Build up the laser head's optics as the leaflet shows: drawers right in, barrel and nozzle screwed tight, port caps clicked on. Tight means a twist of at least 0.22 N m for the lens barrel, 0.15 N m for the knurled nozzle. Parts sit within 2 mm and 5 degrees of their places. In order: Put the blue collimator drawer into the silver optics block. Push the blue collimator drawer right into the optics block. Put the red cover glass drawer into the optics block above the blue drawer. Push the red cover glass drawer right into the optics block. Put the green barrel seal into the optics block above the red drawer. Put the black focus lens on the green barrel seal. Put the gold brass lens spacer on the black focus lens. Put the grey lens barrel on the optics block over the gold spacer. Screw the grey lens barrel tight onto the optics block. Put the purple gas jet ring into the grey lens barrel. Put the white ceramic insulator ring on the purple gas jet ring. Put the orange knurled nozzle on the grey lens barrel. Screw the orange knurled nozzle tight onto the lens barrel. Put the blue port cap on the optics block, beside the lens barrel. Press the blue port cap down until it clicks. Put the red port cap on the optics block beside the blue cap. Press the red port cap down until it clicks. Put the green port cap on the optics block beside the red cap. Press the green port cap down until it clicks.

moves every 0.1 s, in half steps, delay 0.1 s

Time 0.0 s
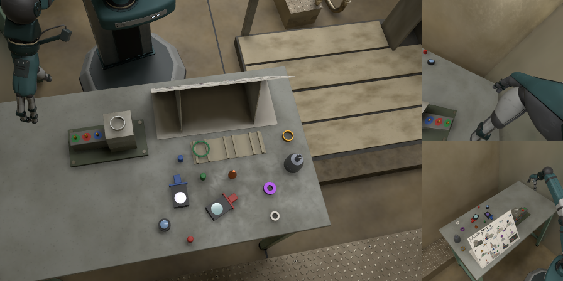C568 R409733364501600500480500402096t515488623i521606624m504606625e426724469

hold
Rm500498500
Ri498500500m500481499
Ri496500500m500456485
Ri495500500m501445462
Rm502459456
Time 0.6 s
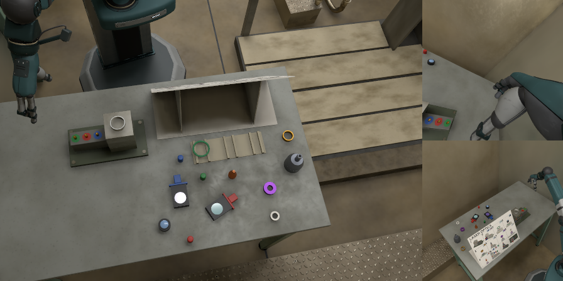C568 R409733364501600500480500402076t515488623i517605624m505553600e426724469

Ri498500500m502482469
Rm501496487
Rm500499494
Rm500500495
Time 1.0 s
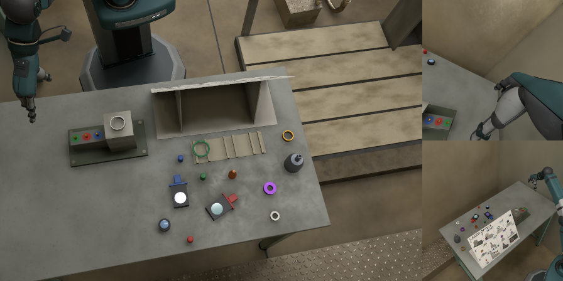C568 R409733364500600500480500402072t515488623i516605624m506544577e426724469

R500496500e500496500
R500484500e500484500
R500468500e500468500
R500454500e499462496
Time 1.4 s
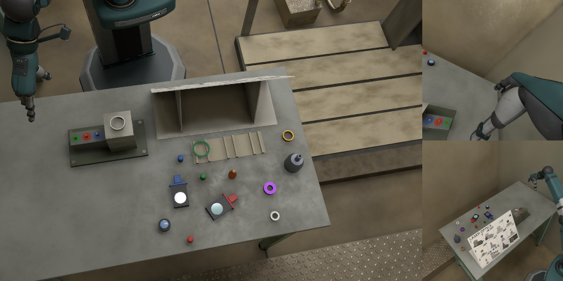C568 R409729364500600500480500402072t515488623i516605624m506544574e426721469

R500446500e497466489
R500452500e498464493
R500458500e499462498
R500462500e500460500
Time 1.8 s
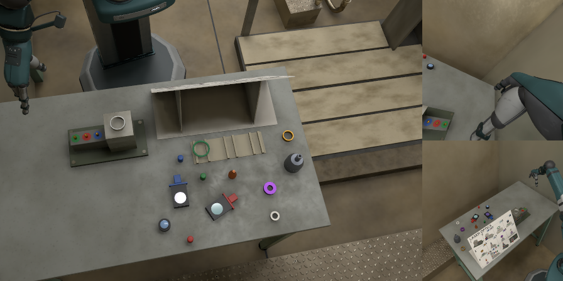C568 R409717364500600500480500402072t515488623i516605624m506544574e426712468

R500464500e499460502
R500462500e500460500
R500460500e500460500
R500470500e502454509
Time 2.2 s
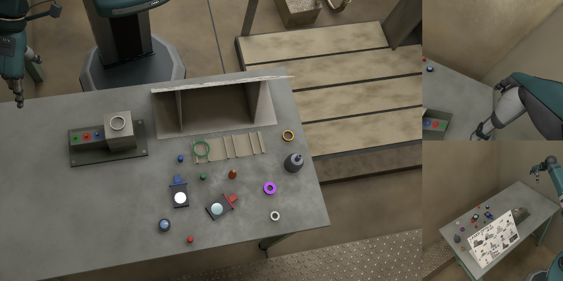C568 R409710364501600500480500402072t515488623i516605624m506544574e426704468

R500484500e503462513
hold
hold
hold
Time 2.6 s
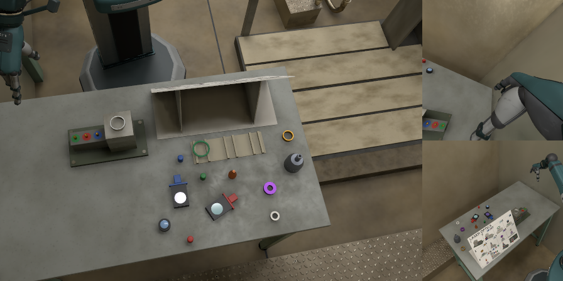C568 R409708364501600500480500402072t515488623i516605624m506544574e426699470

hold
hold
B500500505
B500500517
B500500533
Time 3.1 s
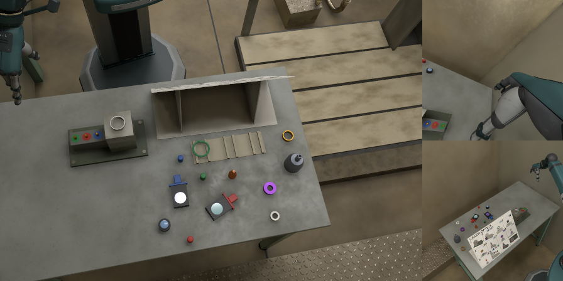C568 R413708364501600500482500402072t515488623i516605624m506544574e428699469

R504500499 B500500548
B500500559
B500500566
B500500569
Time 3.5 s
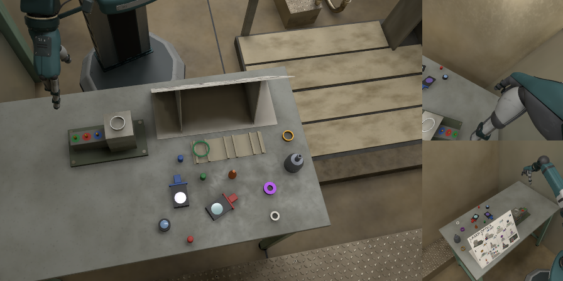C568 R442708363501600500499500400072t515488623i516605624m506544574e438699470

B500500570
B500500566
B500500559
B500500548
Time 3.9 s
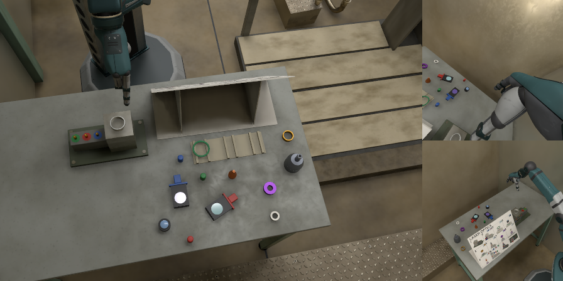C568 R475708369501600500519500402072t515488623i516605624m506544574e451699473

B500500535
B500500519
R498500499 B502500506
R497500500 B510500500
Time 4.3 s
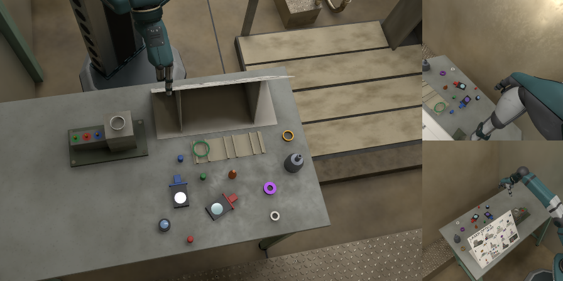C568 R487708372501600500526500403072t515488623i516605624m506544574e455699474

B521500499
R506502497 B533500499
B543500499
B551500500
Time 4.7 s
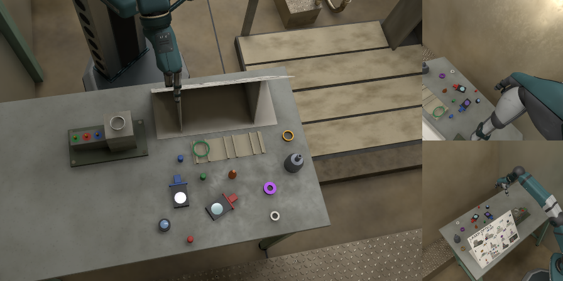C568 R494708365501600500525500403072t515488623i516605624m506544574e465699465

B557500500
B562500500
B565500500
B565500500
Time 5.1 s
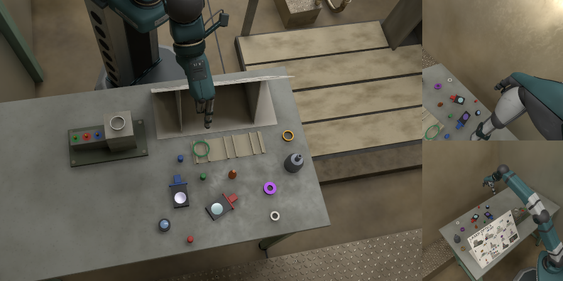C568 R514708348501600500525500403072t515488623i516605624m506544574e485699448

B561500500
B556500500
B550500500
B542500500
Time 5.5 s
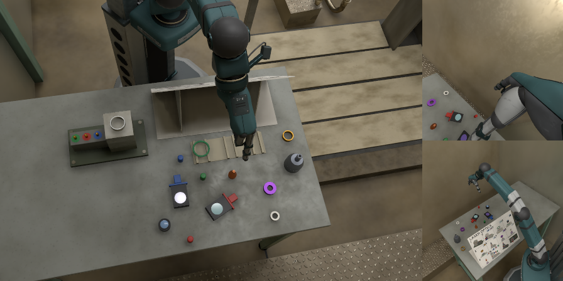C568 R535708329500600500525500403072t515488623i516605624m506544574e504699431

B532500500
B521500500
hold
hold
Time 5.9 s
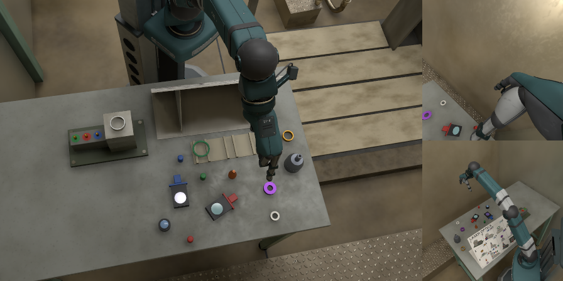C568 R543708322500600500525500403072t515488623i516605624m506544574e511699425

hold
hold
hold
hold
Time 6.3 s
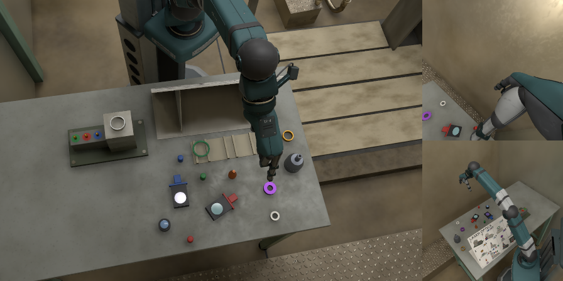C568 R543708323500600500525500403072t515488623i516605624m506544574e511699425

hold
hold
E499500
E485502
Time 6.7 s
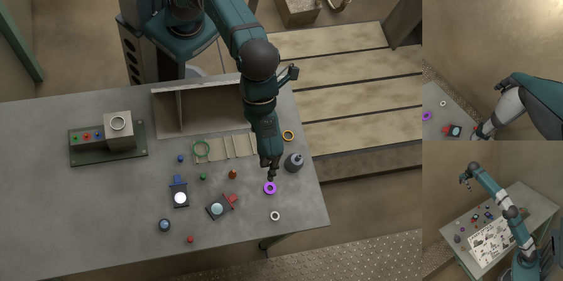C568 R542708323500600500525500403072t515488623i516605624m506544574e511699425

E458506
E424512
E393516
E373520
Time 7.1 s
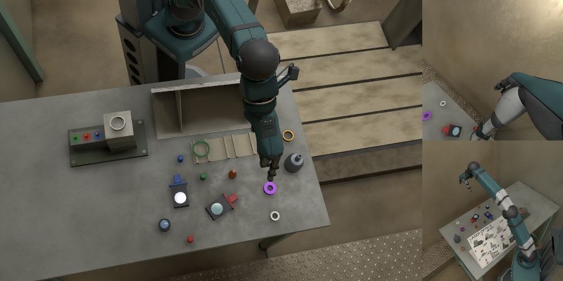C568 R542708323501600500525500403072t515488623i516605624m506544574e511699425

E367520
E376519
E399515
E434510
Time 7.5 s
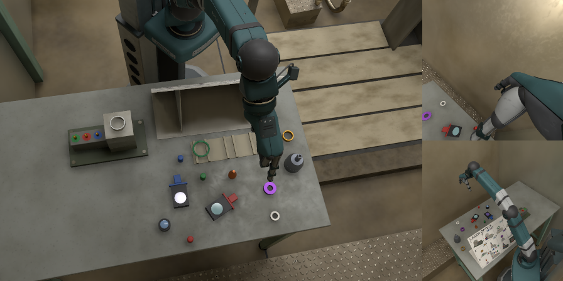C568 R542708323501600500525500403072t515488623i516605624m506544574e511699425

hold
hold
hold
hold
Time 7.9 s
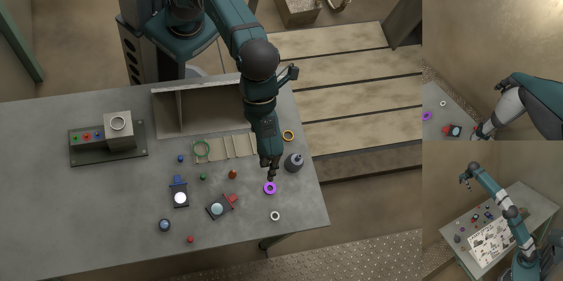C568 R542708323501600500525500403072t515488623i516605624m506544574e511699425

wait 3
R500498500
R500492500e500492500
R500484500e500482500
R500476500e500474502
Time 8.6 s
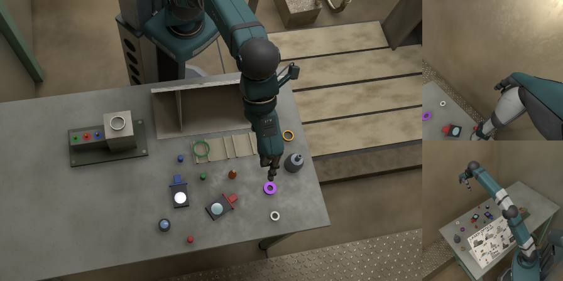C568 R542706323500600500525500403072t515488623i516605624m506544574e511697425

R500470500e500468500
R500464500e500462500
R500458500e502462498
R500450500e502466491
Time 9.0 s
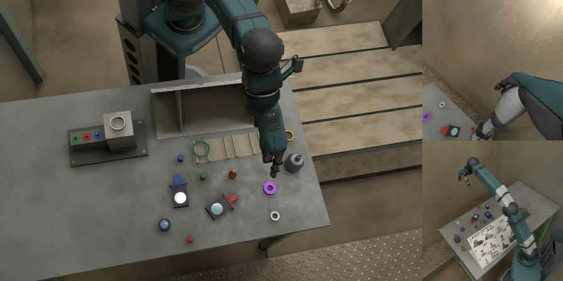C568 R542696323501600500525500403072t515488623i516605624m506544574e511690425

R500450500e502466491
R500458500e501462496
R500458500e502462498
R500458500e500462498
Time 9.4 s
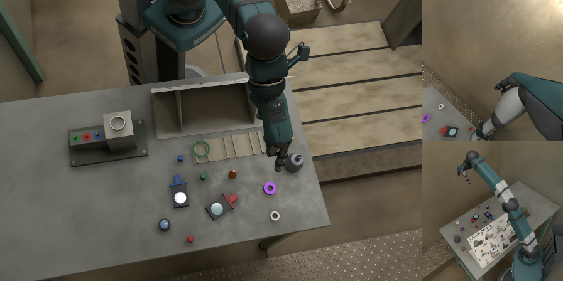C568 R542688323500600500525500403072t515488623i516605624m506544574e511682423

R500462500e500458502
R500462500e500458502
R500460500e500458502
R500460500e500460500
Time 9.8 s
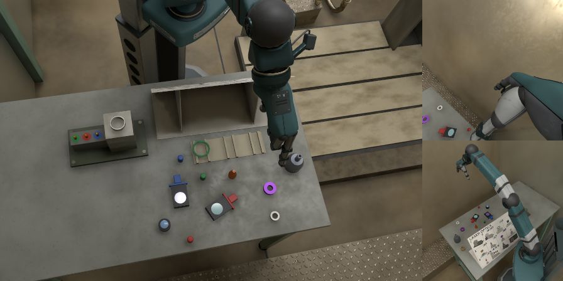C568 R542678323500600500525500403072t515488623i516605624m506544574e511673423

R500460500e500460500
R500462500e500460502
R500462500e500460502
R500462500e500460500
